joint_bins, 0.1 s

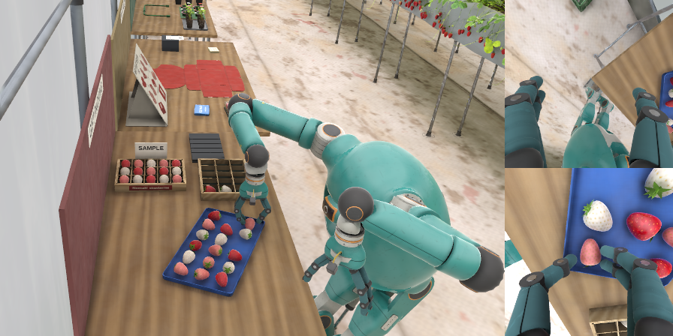R joints 114 68 -79 131 98 -83 107, 377 -134 39, 0 0 -100, 94 -33 0, 34, tips 0 -26 146, 12 25 147, -12 24 147. L joints 140 111 -87 111 -65 110 -21, 377 412 225, 0 0 -100, 59 -81 0, 126, tips 0 75 145, 12 -74 147, -12 -74 147. Torso joints 394. Camera 905 1157 1027, -32 -81 -50, -94 32 8

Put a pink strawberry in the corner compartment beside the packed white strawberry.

128 128 128 128 127 128 128 48 128 129 128 128 127 128 128 127 128 128 128 128 128 128 128 128 255 128 128 128 128 128 128 128 128 128 128
